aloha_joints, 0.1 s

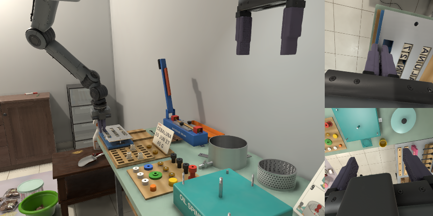R joints -27 118 4 127 -55 5 137, 339 -413 460, 0 0 -100, 0 -100 0, 94. L joints -28 44 -14 84 -28 -41 -35, 182 468 64, 3 15 -99, 100 1 3, 8. Torso joints 734. Base. Camera -26 -740 455, 41 88 -23, 90 -43 -2
[-0.486, 0.767, -0.248, 1.458, -0.487, -0.709, -0.607, 0.08, -0.476, 2.062, 0.069, 2.217, -0.955, 0.092, 2.383, 1.00, 0.734, 0.000, 0.000, 0.000]

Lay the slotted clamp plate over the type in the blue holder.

[-0.475, 0.761, -0.258, 1.435, -0.475, -0.695, -0.619, 0.00, -0.477, 2.062, 0.069, 2.217, -0.955, 0.092, 2.384, 1.00, 0.734, 0.000, 0.000, 0.000]
